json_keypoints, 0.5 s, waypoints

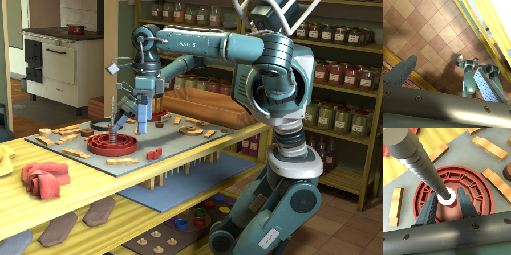R 591 -146 897, 58 33 -74, 49 -87 0, 38. L 410 430 1099, 0 0 -100, 0 -100 0, 110. Base. Camera 286 1582 1446, 0 -96 -29, -100 -2 6
{"right": {"points": [521.3, -185.6, 986.2, 576.9, -120.9, 896.9, 605.6, -171.5, 897.1]}, "left": {"points": [409.6, 429.6, 1219.4, 409.6, 364.7, 1099.4, 409.5, 494.7, 1099.5]}, "base": [0.0, 0.0, 0.000]}

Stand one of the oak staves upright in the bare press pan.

{"right": {"points": [495.3, -224.7, 1012.5, 539.3, -157.8, 917.3, 577.2, -210.9, 919.9]}, "left": {"points": [409.6, 429.6, 1219.7, 409.7, 364.7, 1099.6, 409.6, 494.7, 1099.7]}, "base": [-0.1, -0.1, 0.000]}
